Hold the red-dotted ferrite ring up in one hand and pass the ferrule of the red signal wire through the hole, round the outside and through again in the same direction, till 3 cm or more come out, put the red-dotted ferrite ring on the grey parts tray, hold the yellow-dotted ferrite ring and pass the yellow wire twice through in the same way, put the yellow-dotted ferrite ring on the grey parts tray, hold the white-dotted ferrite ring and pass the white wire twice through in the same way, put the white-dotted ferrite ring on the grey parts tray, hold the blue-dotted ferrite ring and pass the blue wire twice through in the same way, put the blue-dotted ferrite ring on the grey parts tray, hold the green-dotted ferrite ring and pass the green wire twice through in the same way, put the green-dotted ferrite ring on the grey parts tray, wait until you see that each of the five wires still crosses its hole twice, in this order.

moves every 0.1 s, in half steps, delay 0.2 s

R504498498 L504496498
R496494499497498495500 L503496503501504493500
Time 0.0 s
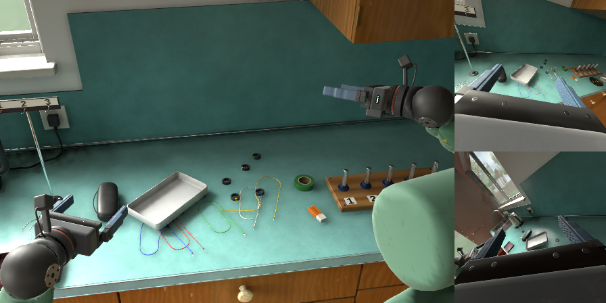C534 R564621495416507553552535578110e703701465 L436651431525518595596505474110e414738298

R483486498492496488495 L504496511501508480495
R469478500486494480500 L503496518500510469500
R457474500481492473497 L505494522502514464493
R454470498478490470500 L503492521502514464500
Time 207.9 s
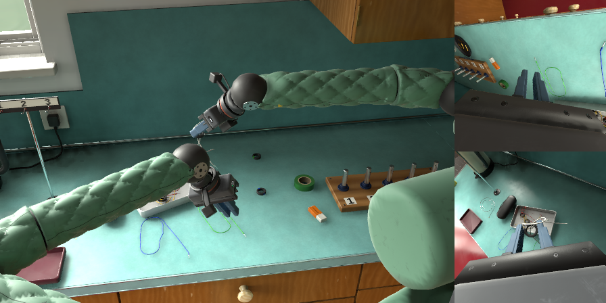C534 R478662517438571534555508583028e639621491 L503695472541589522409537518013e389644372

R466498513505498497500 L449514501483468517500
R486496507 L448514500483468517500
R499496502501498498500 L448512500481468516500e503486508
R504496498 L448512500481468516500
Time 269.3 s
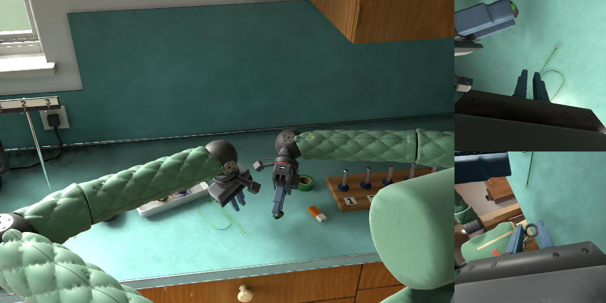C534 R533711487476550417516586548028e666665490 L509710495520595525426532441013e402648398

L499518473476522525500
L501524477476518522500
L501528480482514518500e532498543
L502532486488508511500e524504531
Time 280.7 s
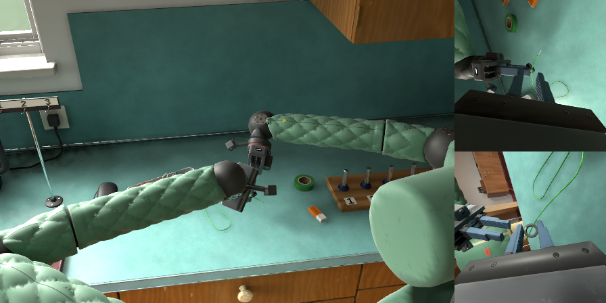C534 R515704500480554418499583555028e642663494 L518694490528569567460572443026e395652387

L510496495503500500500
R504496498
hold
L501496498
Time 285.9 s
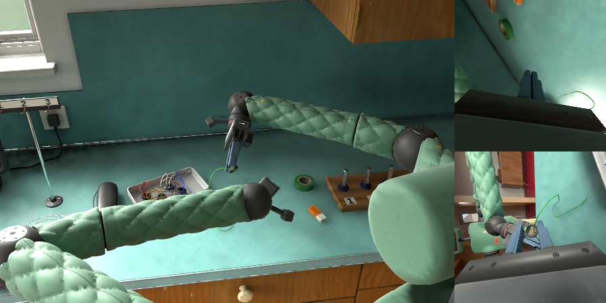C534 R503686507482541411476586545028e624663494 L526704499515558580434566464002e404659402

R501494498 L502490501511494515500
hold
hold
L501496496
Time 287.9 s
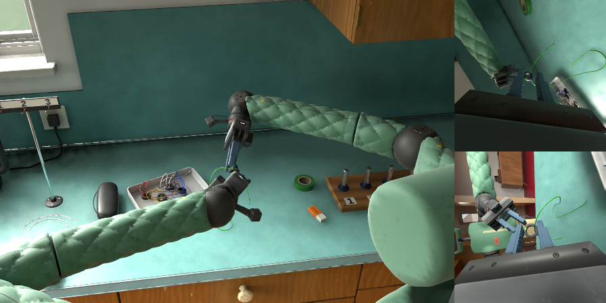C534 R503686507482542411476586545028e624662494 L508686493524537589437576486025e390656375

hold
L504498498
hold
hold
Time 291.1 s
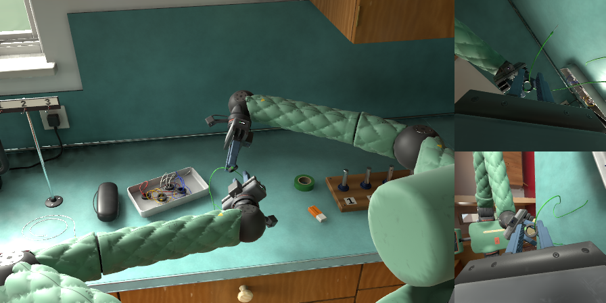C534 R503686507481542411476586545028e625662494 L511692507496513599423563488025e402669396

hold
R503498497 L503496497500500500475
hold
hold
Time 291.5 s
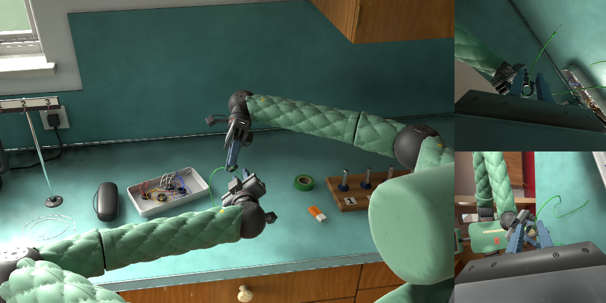C534 R503686507481542411476586545028e625662494 L510693509495513599423563488025e403669397

hold
hold
hold
R501496498 L504498498498502499500
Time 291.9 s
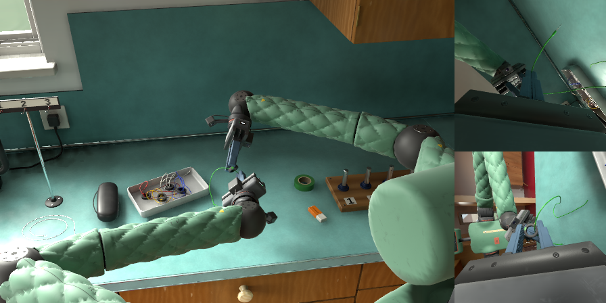C534 R503686507481542411476586545028e625662494 L510692509495513599423563488000e403669397

R499490504 L508496491494506495500
R497484510 L513494482489510491500
R493482518 L518496470485514487500
R492482522 L521500466480516483500e483480477
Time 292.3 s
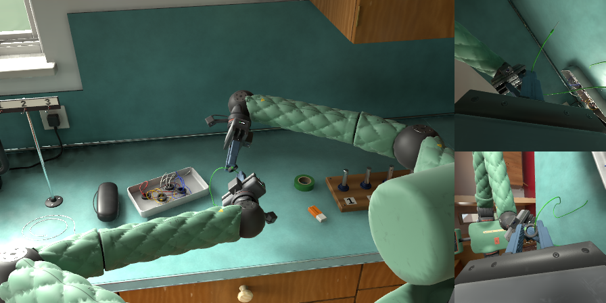C534 R502686508481542411476586545028e624662494 L511693509497515599424564488000e402669397

R493482523 L523502464479518482500
R495482525 L523504464482516484500
R496482526 L521512460486512488500
R496482526502500501500 L521518457489510491500e490504481
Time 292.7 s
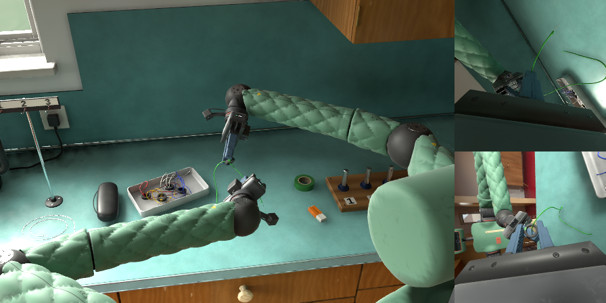C534 R500682512481542411476586545028e619660494 L514693503510527596430570488000e399665392

R498486527 L521524457491508492500
R499490526 L518528457492506493500
R505494525502498504500 L512536458494506495500
R517494523505498510500 L498534462498508496500
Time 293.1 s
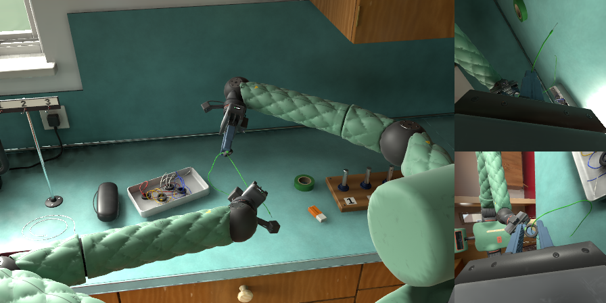C534 R499679518481542411476586546028e614658493 L518696495519534592434574486000e396665387

R535496514507498514500 L479528472501508498500e479514451
R554498502507500514500 L458518485506506502500e474502441
R567500492504500514500 L440500496507504504500e474496433
R577502487504498514500 L428486504507502504500e473488430
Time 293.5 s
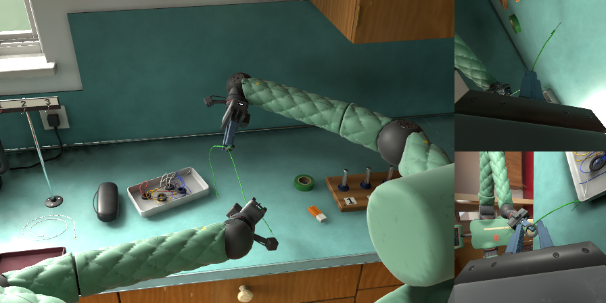C534 R502679523480543412470583548028e615658494 L517704487524535591436576488000e393670380

R574502482505498512500 L429456513503500505500e477460446
R571502476505498512500 L433432519498496506500e482444463
R557500470505498512500 L451408526492494503500e490430487
R547500467505498512500 L463400531486492501500
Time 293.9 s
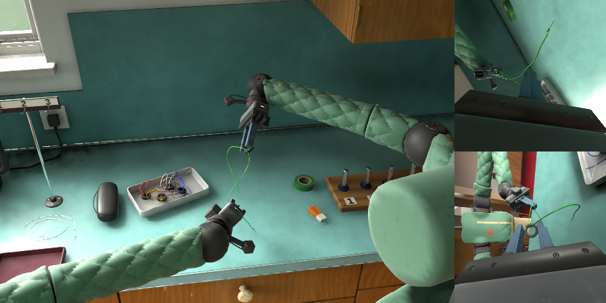C534 R516680520476545414463578551028e633661495 L503701488525532592434575492000e388665366

R533502462505500512500 L480396536483492498500
R523506461504500514500 L494402534479492497500e516414540
R510500464504498514500e518522497 L507408535479492497500e522412551
R502500464505498512500 L517412533476492498500e530416560
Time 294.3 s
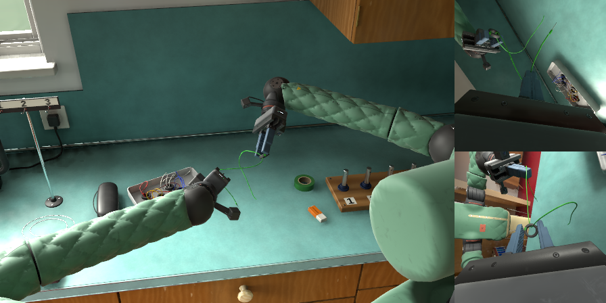C534 R525681514473546415456572553028e648662493 L494682494520539590434573483000e387650365

R496494468505498512500 L525422529476492500500e532424564
R493502468505498512500 L530446520476492500500e535440564
R491502471505500512500 L530452520479492500500e538448564
R491502474505500512500 L530460520482492503500e536454560
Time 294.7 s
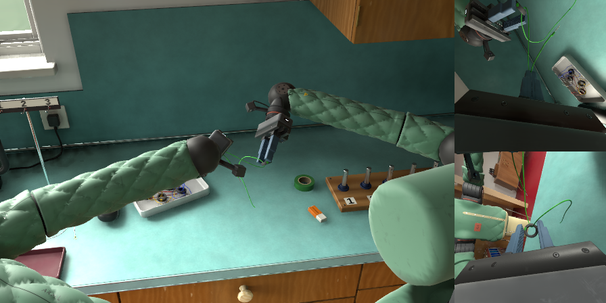C534 R526681507470546417449566555028e654665493 L497666501516553583436570468000e391633374

R491502477505498512500 L528472519482490506500
R493502478505498512500 L528482516484490507500
R499498486503500508500 L530488523484488510500
R504496493 L532494527485486514500
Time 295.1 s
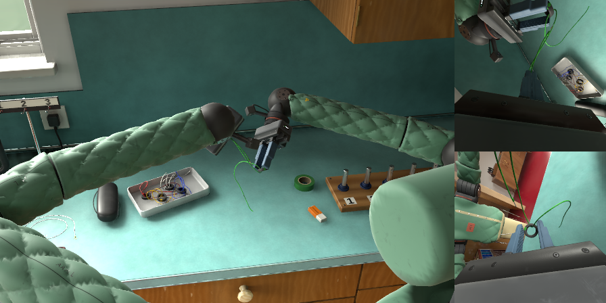C534 R523682502467547418444560557028e656668492 L502659505512563577437564456000e398622385

R507496495 L530500523492486522500
L524504512499488528500e553466561
R505496497 L514504502508490531500e543470545
L508502494511494530500e535478536
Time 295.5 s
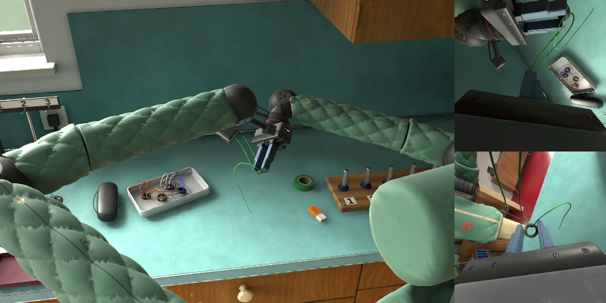C534 R523683500465547419441556558028e657669492 L508657511497572569436552443000e408615398

L503502490509496523500e525488526
R501498496 L501502493507496516500
L501500496503498508500
hold
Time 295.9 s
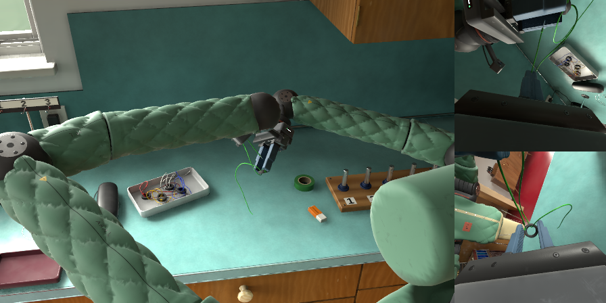C534 R524682500465547419441556558028e658669492 L510659511480566573430542443000e415608404

L501496498
hold
hold
hold
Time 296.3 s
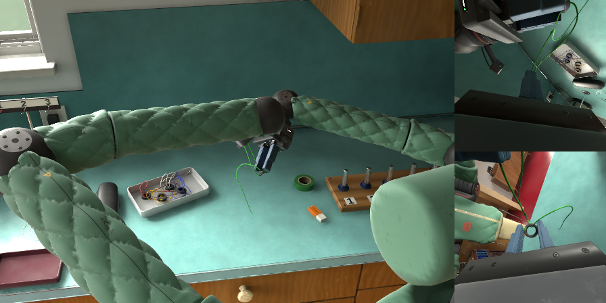C534 R524683500465547419441556558028e658669492 L510659511477564574429540443000e416607405

L500496497
R500498497 L498496496
hold
hold
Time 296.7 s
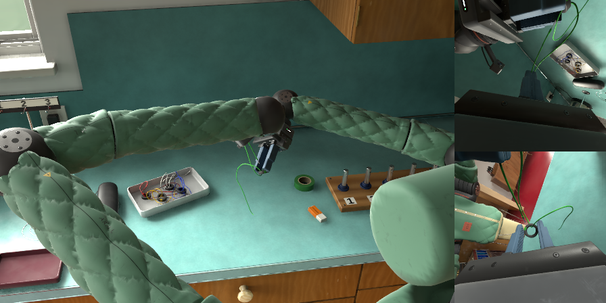C534 R524683500465547419441556558028e658669492 L510659511477564573429540443000e416608405

R500496497
hold
hold
hold
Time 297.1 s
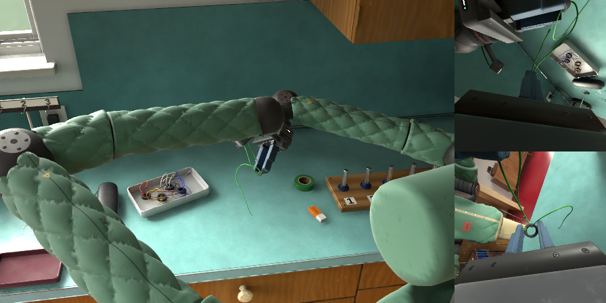C534 R523683499465547419441556558028e658669492 L510659511477564574429541443000e416608404

R501498498
hold
hold
hold
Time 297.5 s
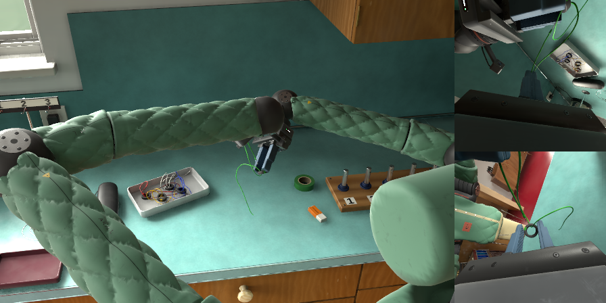C534 R523683499465547419441556558028e658669492 L510659511477564573429541443000e416608404

hold
hold
hold
hold
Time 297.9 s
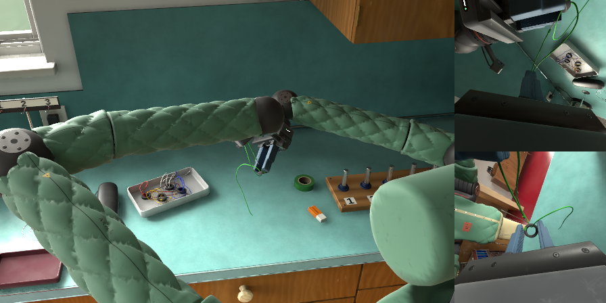C534 R523683499465547419441556558028e658669492 L510659511477564573429541443000e416608404

L508506497
L515514495
L518520494
L516520493
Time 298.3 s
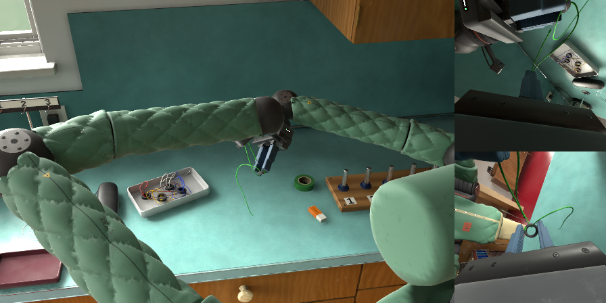C534 R523683499465547419441556558028e658669492 L510659511477564574429541443000e416608405

L515520492
L515518489
L516520487502498501500e510512519
L516524485504498501500e511512520
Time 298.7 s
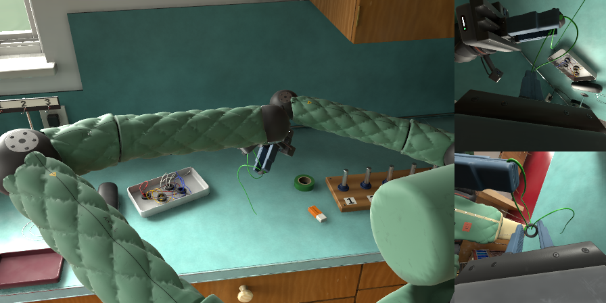C534 R523683500465547419441556558028e657669492 L513664510477564573429540443000e417610407

L514530483506498502500
L511534481509496502500
L510538485509496502500
L512538486509496502500e510528525
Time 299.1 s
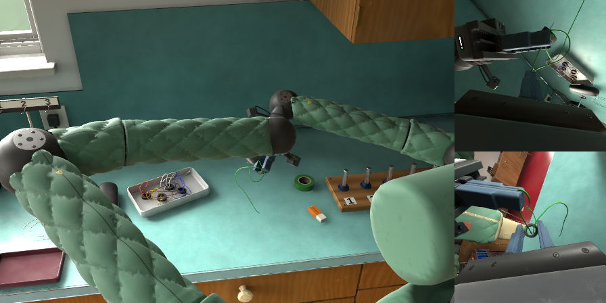C534 R523683499465547419441556558028e658669492 L516670507476562575429541443000e419611410

L512532489506496502500e513522525
L511526491506496502500e515518523
L507512492e504518514
L504502495e499514507
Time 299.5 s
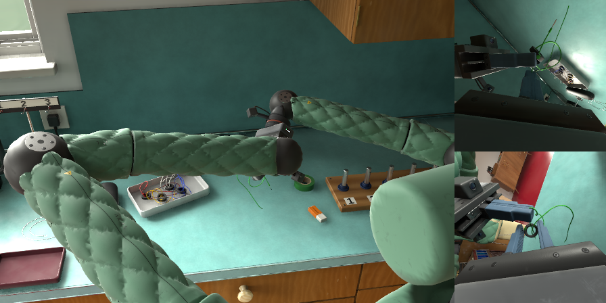C534 R523683500465547419441556558028e658669492 L518678505473557577430543443000e421615414

Le500510506
hold
hold
hold
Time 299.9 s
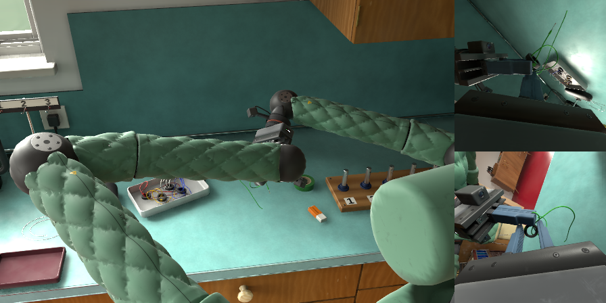C534 R523683499465547419441556558028e658669492 L519680504472556578430544443000e422617416

hold
hold
hold
hold
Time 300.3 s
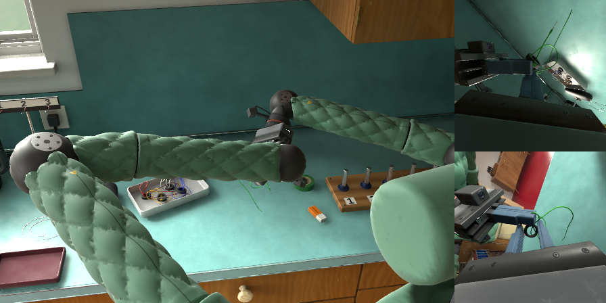C534 R523683500465547419441556558028e658669492 L519680504472556578430544443000e422616416

hold
hold
hold
hold
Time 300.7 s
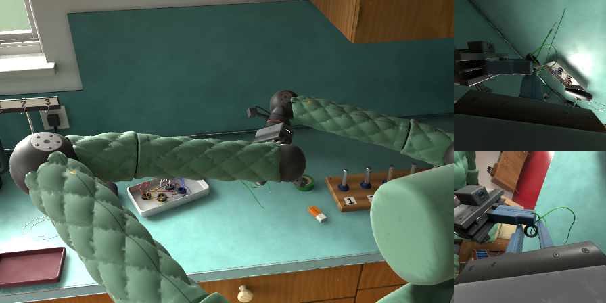C534 R523683500465547419441556558028e658669492 L519680504472556578430544443000e422616416

hold
hold
hold
hold
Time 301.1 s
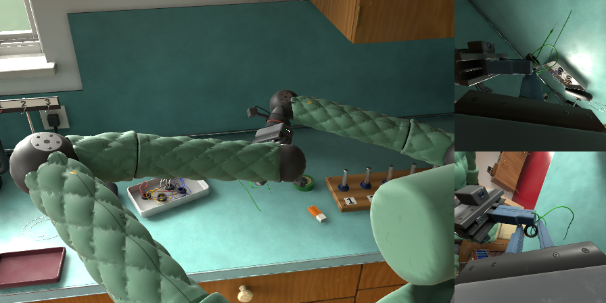C534 R523683500465547419441556558028e658669492 L519680504472556578430544443000e422616416

hold
hold
hold
hold
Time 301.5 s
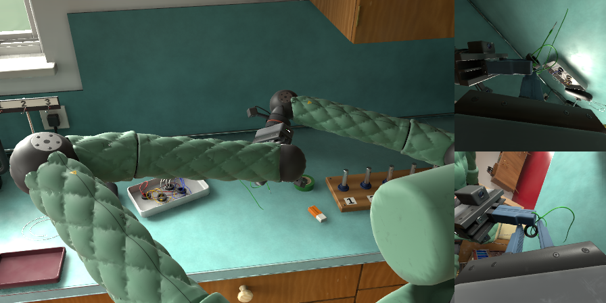C534 R523683500465547419441556558028e658669492 L519680504472556578430544443000e422616416

hold
hold
hold
hold
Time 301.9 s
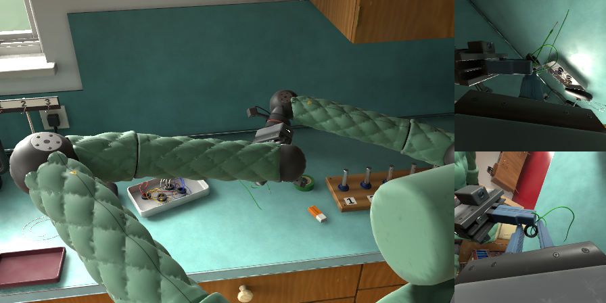C534 R523683500465547419441556558028e658669492 L519680504472556578430544443000e422616416

hold
hold
L500498497500500500510
hold
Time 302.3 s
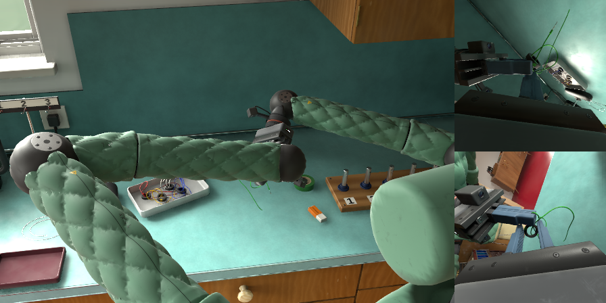C534 R523683500465547419441556558028e658669492 L519680504472556578430544443000e422616416

hold
hold
hold
L502492491
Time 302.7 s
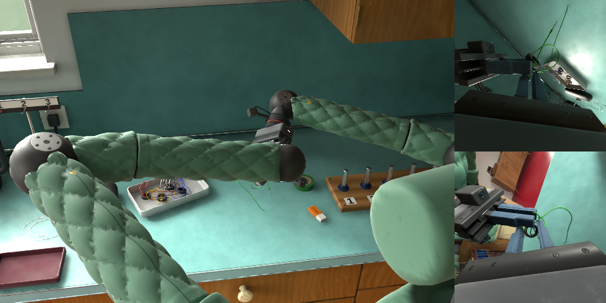C534 R523683500465547419441556558028e658669492 L519680504472556578430544443010e422616416

L507484482
L510474469
L515466458500500500506e501486496
L527476450498502499500e507486501
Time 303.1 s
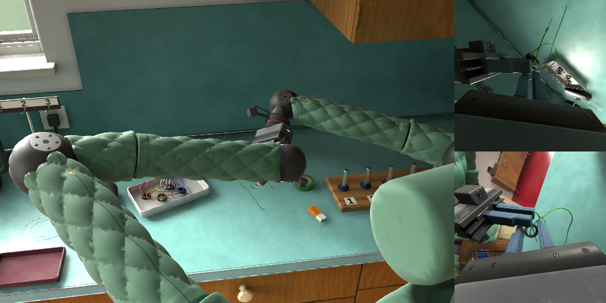C534 R523683500465547419441556558028e658669492 L519679503472556578430544443010e421616415

L543500450493504499513e517498517
L552524455490506499500e526510531
L554538465490506499503
L546538474490506499500
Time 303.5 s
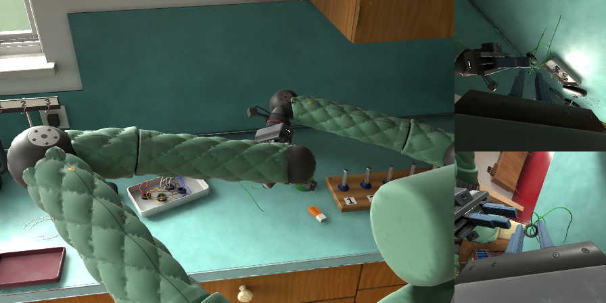C534 R523683499465547419441556558028e658669492 L523675495473557578430544444022e423612415

L535530480493506499500
L519514487496504499500
hold
L501498496
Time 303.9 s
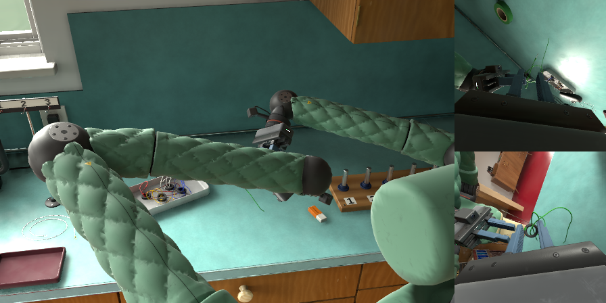C534 R523683500465547419441556558028e657669492 L534683488476562575428540444026e428615421

hold
hold
hold
hold
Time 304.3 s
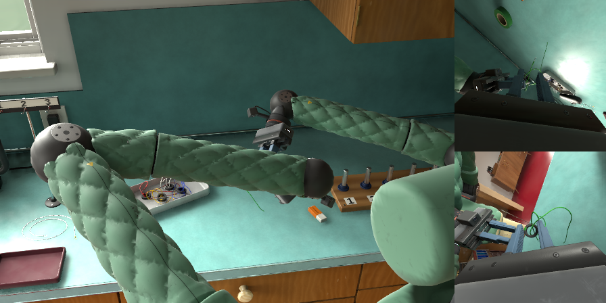C534 R523683499465547419441556558028e658669492 L535684487477563574427540444026e429616422

hold
hold
L501498498502500501500
L498508506505498510500
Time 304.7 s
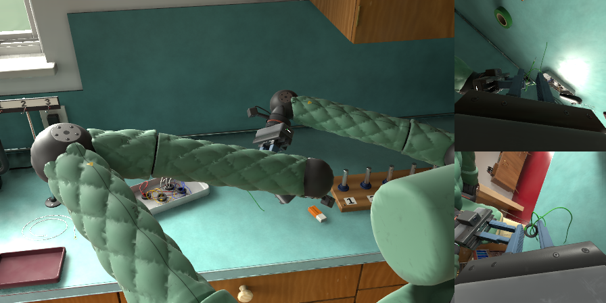C534 R523683500465547419441556558028e658669492 L535684487477563574427540444026e429616422

L493520515511498518500e526504525
L488532524518498526500e535506533
L485536527519498530500e544508538
L483538533516496524500e538518535
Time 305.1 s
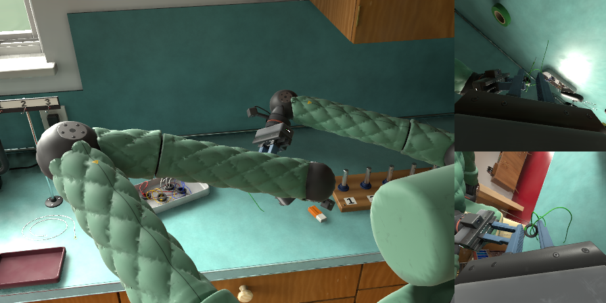C534 R523683499465547419441556558028e658669492 L534686489473559576425537445026e431615424

L480532538511498518500
L480526536
L484516528502500504500
L490506515
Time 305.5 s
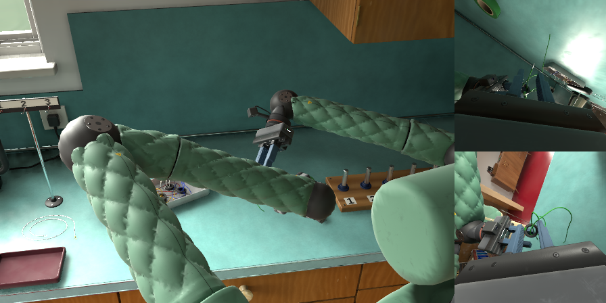C534 R523683500465547419441556558028e657669492 L531694497463545581420530447026e439617431

L496500505
hold
L500496497501500498474
hold
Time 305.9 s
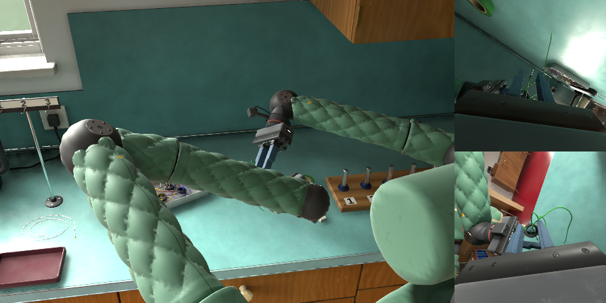C534 R523683500465547419441556558028e658669492 L528696501462543582420529448026e438619431

hold
hold
R498496499 L503498497498500499500
R490488502 L508498494495500493500e497506500
